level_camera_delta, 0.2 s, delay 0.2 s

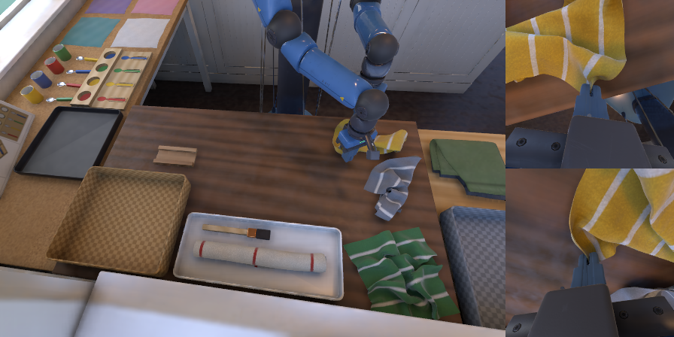R 260 691 420, 0 100 -4, 94 1 35, 2. L 314 665 565, -2 99 -16, -79 8 60, 2. Base. Camera 1540, -6 87 49, 100 6 0

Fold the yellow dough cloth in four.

R478448491487520501498 L497473497501505499498 B500500500
